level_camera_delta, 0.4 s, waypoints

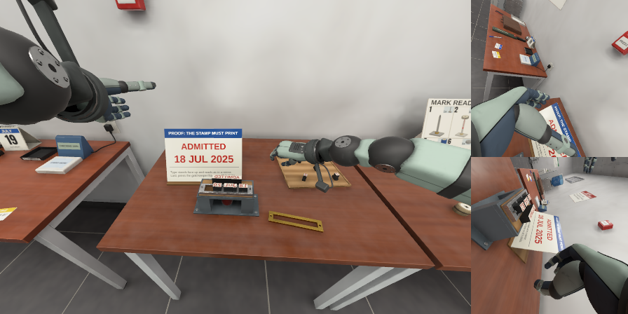R 143 331 405, -11 85 52, -89 -32 33, 15, tips 13 20 104, 13 59 106, 5 36 62, -8 34 55. L -200 94 321, 38 22 90, 87 -42 -26, 81, tips 13 10 103, 18 -89 104, 3 -89 105, -11 -90 102. Base. Camera 475, 0 61 79, 100 0 0

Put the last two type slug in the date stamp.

R545510522482560520499t500500500i500500500m500500500r500500499 L500500500500500500500
